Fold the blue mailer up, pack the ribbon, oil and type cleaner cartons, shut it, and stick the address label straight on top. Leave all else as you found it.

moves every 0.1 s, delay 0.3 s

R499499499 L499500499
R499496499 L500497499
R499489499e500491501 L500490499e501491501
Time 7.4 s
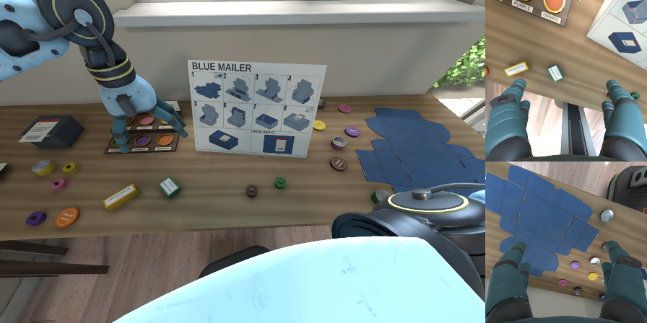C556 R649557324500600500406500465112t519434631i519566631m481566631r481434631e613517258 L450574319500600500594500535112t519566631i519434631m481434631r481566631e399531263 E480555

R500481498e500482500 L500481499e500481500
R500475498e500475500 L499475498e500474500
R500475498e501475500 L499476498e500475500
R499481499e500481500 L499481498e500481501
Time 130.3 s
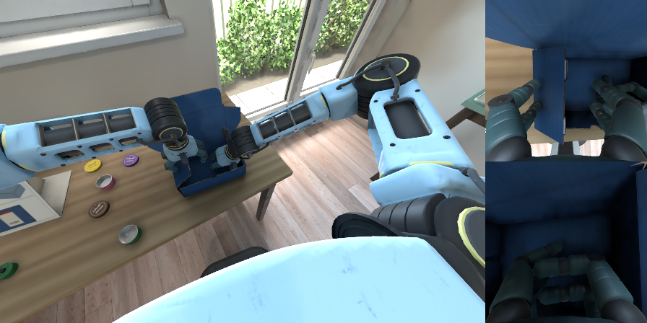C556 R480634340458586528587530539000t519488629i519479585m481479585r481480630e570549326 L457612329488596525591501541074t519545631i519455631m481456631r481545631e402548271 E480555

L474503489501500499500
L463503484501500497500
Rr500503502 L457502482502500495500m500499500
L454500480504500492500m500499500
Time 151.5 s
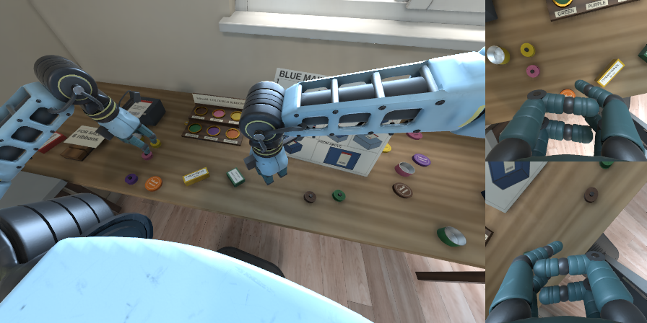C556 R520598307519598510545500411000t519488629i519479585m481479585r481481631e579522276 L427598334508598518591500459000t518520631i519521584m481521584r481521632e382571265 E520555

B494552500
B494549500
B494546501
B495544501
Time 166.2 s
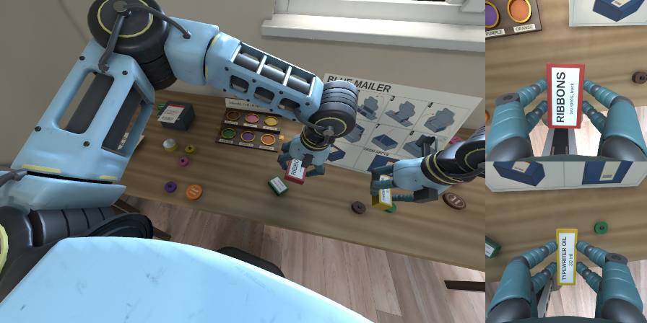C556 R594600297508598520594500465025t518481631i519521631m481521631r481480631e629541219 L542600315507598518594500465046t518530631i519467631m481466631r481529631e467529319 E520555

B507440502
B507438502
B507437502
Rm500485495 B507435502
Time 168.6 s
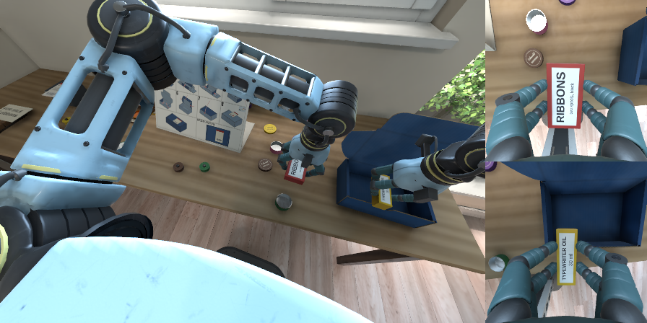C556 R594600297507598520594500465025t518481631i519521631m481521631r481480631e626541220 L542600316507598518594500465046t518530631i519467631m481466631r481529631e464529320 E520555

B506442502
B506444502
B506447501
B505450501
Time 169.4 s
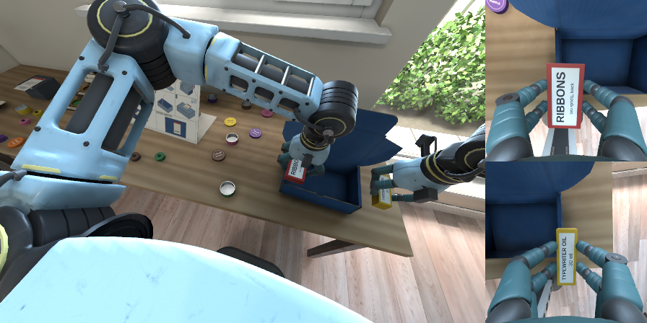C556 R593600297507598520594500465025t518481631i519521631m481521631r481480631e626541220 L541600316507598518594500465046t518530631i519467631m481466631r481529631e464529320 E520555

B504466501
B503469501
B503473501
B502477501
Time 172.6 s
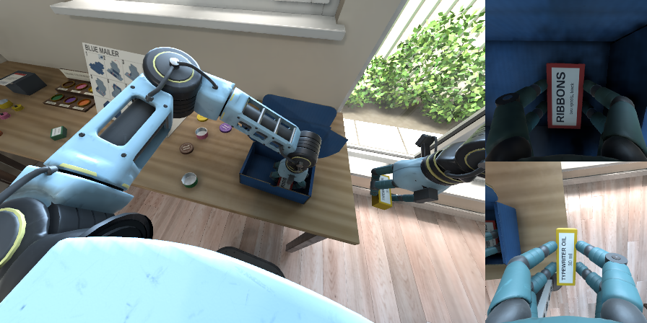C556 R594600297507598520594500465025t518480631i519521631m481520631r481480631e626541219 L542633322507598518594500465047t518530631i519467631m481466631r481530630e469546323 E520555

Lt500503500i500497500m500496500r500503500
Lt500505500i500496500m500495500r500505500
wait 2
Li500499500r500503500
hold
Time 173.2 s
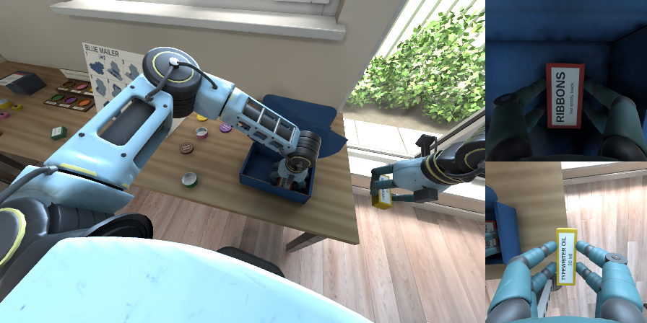C556 R594600297507598520594500465025t518480631i519521631m481520631r481480631e626541219 L542633322507598518594500465054t518534631i519464631m481463631r481532630e469546323 E520555

hold
R486500504 L499483500
R474500508 L499466500r500500501
R464500512 L498451500t500501500m500502500r500501500
R461500513 L493447498499499500500e487473498
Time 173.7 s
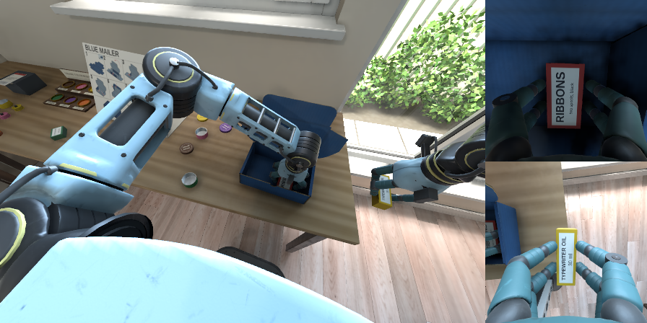C556 R593600298507598520594500465025t518480631i519521631m481520631r481480631e626540220 L542632322507598518594500465057t518536631i519463631m481461631r481535630e469545323 E520555

R461501513 L479444495499495500500r500501500e475468498
R462501513 L464445491499489500500t500501500
R462501512 L449454493498476499500
R461500512e483487535 L440467497497464498500
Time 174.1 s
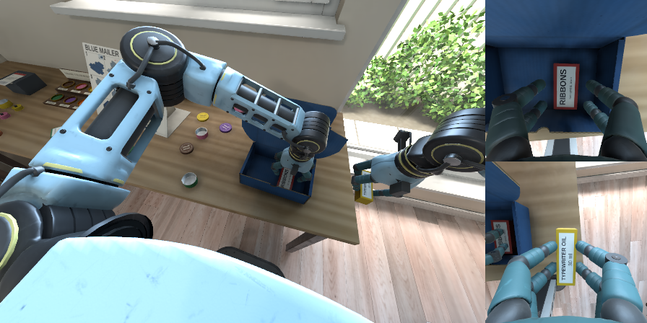C556 R580601302508598519594499465025t518480631i519521631m481520631r481480631e623535232 L540614321507598518594499466057t518536631i519463631m481462631r481536631e464536323 E520555

R461501512e480488535 L437480502496456497500
R462501513t500509497i500486496m500487495r500514495e479489534 L438489505496453497500
R462501513 L439494506496453497500
R462501513 L439497507496452498500
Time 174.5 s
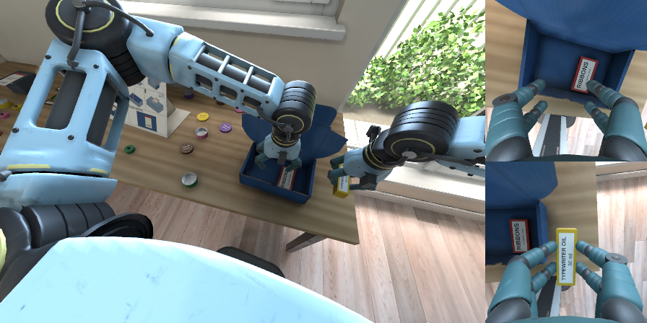C556 R566601307508598519594499465025t518480631i519521631m481520631r481480631e617530245 L519600320503598517600495508058t518537631i519462631m481463631r481537631e446527322 E520555

R462501512 L439498507496452498500e445504485
R463501512 L439498507496452498500e445507481
R463501512 L439498507496453497500e444511476
R463501513 L439498507496453497500e444519473
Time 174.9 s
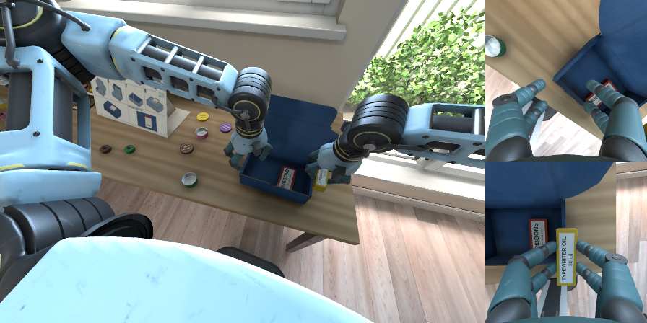C556 R553602312508598519594499465025t518481631i519521631m481521631r481480631e609528256 L498599323499599513580493560058t518537631i519462631m481463631r481537631e426528318 E520555

R464503514 L439499508496453498500e446524470
R465505515 L439499509496452498500
R468508518 L439498508496452498500
R471511520 L439498505496453498500
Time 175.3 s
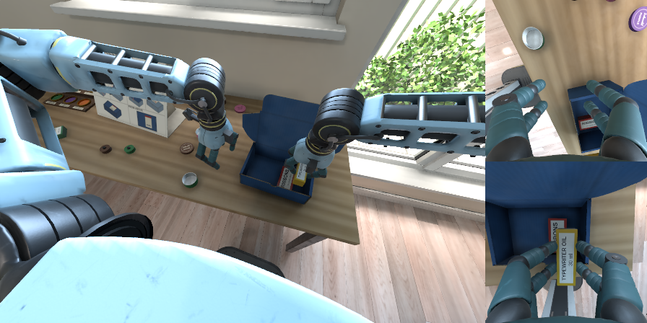C556 R541603317508598519594499465025t518481631i519521631m481521631r481480631e600527266 L477598326498600507535494593058t518537631i519462631m481463631r481537631e406533309 E520555

R475513521 L441499500496455498500
R479514519 L446499496497460498500
R486511515 L460499495498470499500
R492507509 L475499495498481500500
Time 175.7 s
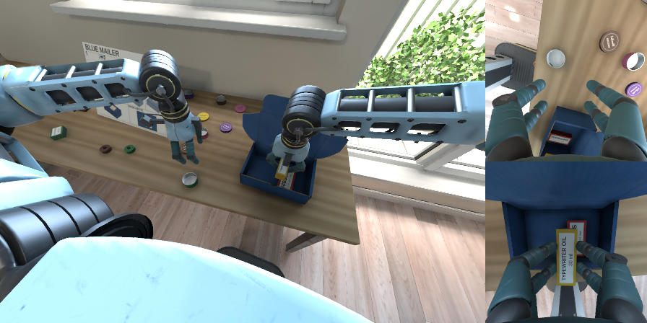C556 R532606323508598519594499465025t518481631i519521631m481521631r481480631e590530274 L459598327500600502487498599058t518537631i519462631m481463631r481537631e390547294 E520555

L489500497499490501500
hold
L499500499
hold
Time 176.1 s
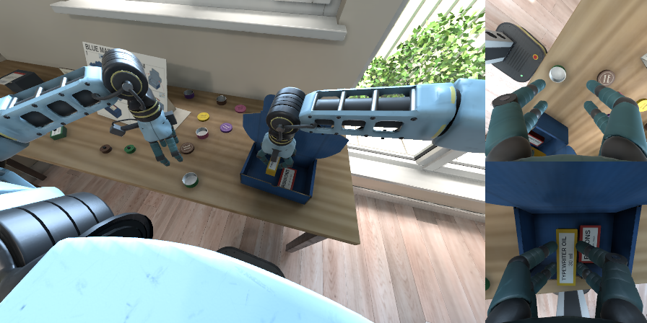C556 R528609327508598519594500465025t518481631i519521631m481521631r481480631e585533278 L448598326501600500460501591058t518537631i519462631m481463631r481537631e385556285 E520555

hold
hold
hold
R502499498 L502499498
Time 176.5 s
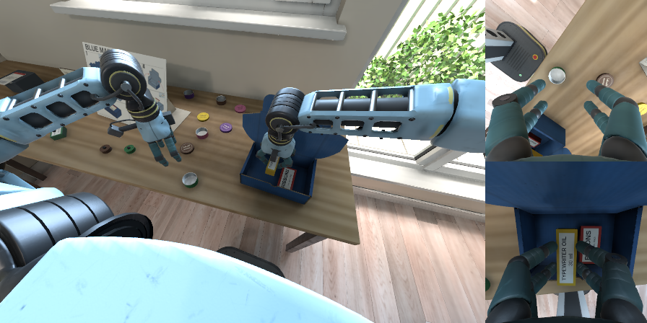C556 R527609327508598519594500465025t518481631i519521631m481521631r481480631e585533278 L448598326500600500459500591058t518537631i519462631m481463631r481537631e385556285 E520555

hold
R502499498 L502499498
hold
R501500499
L501499499
hold
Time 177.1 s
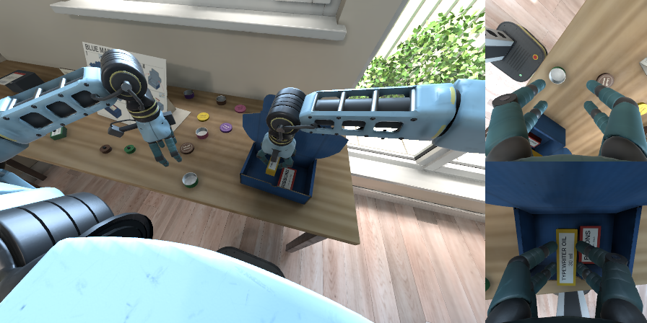C556 R528609327508598520594500465025t518481631i519521631m481521631r481480631e586533277 L448598326500600500459500591058t518537631i519462631m481463631r481537631e385556285 E520555

R500506499
R500520498
R500534498500499500500
R500539498
R500538499e493516507
R500535499
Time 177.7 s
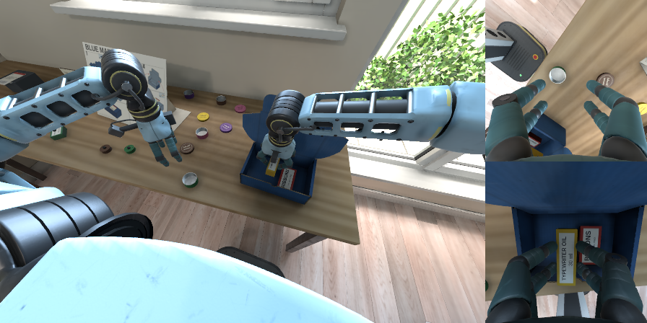C556 R528615327508598519594500465025t518481631i519521631m481521631r481480631e585535279 L449598326500600500459500591058t518537631i519462631m481463631r481537631e385556285 E520555

R501530499
R501523498
R501515498
hold
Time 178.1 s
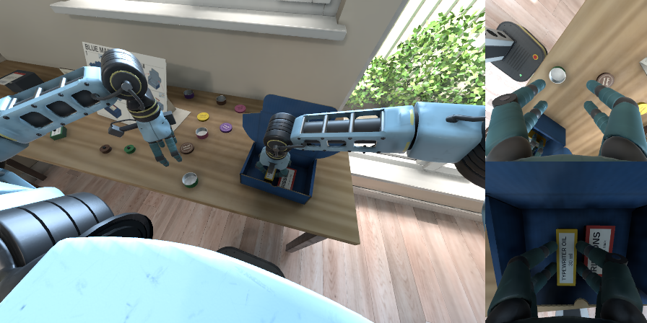C556 R528626327508598519594499466025t518481631i519521631m481521631r481480631e583541281 L449597326500600500459500591058t518537631i519462631m481463631r481537631e385556285 E520555

hold
hold
Rt500507498i500488496m500489497r500510497
Rt500503499i500495499m500496499r500504499
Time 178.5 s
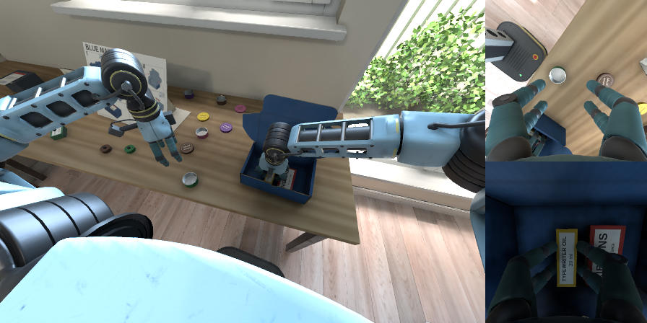C556 R528630328507598520594500465025t518481631i519521631m481521630r481480630e583542282 L449598326500600500459500591058t518537631i519462631m481463631r481537631e386556286 E520555

Rt500499500i500501500m500501500r500499500
Rt500497500i500503500m500503500r500497500
Rt500496500i500504500m500504500r500496500
hold
Rr500499500
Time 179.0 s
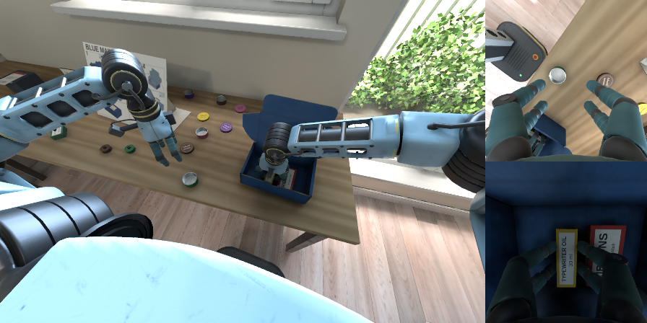C556 R528631327507598519594500466027t519479631i519523631m481522630r481479630e583543282 L449598326500600500459500591058t518537631i519462631m481463631r481537631e386556286 E520555

R500499499m500502500
Rr500501500
Rt500499500m500500501r500500501
Rm500499501
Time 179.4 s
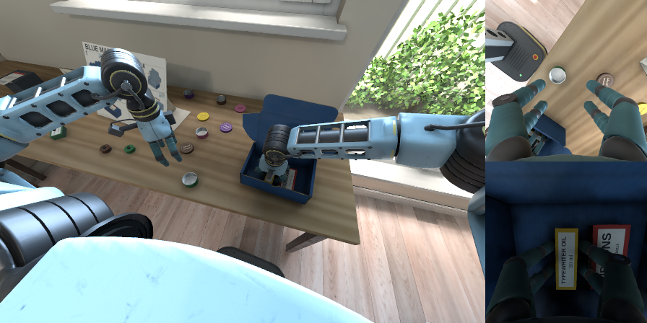C556 R528632327507598519594500466034t519476631i519526631m481525630r481476630e583543281 L449597326500600500459500591058t518537631i519462631m481463631r481537631e385556285 E520555

Rt500499500r500499501
Ri500499500m500500501r500499500
Rr500499500
R501498499
R501485499
R501468499
R501454498
R502448495
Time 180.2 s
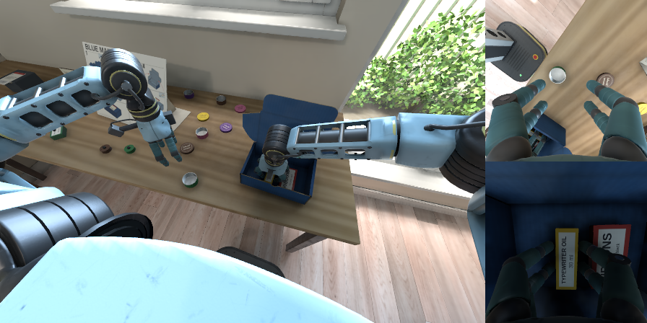C556 R528631327507598519594500466035t519475631i519525631m481525631r481475631e583542281 L449597326500600500459500591058t518537631i519462631m481463631r481537631e385556285 E520555

R509445485
R519444472500500501500
R534448461501500502500
R547455456502501503500e554476449
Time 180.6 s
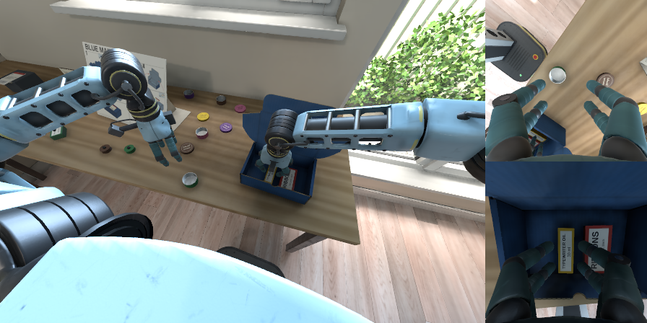C556 R528616326507598520594500466034t519475631i519525631m481525631r481475631e587534277 L449597326500600500459500591058t518537631i519462631m481463631r481537631e385556285 E520555

R557461457502501504500e558485439
R562464462503501504500e557494431
R564464465502500504500
R565464467502500504500
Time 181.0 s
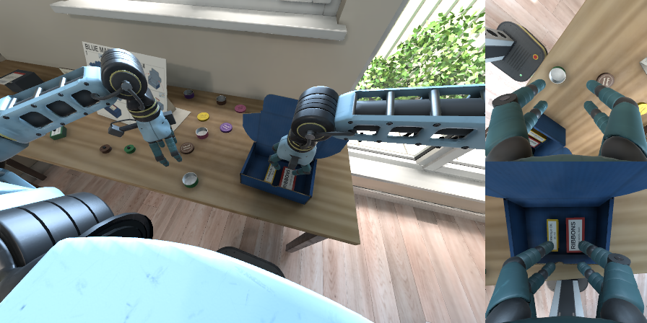C556 R540599314505597522594503465034t519475631i519525631m481525631r481475631e604525261 L449597326501600500459501591058t518537631i519462631m481463631r481537631e385556285 E520555

R565464467502500504500
R565465467503501504500
R562467468503501504500
R557469471502501504500
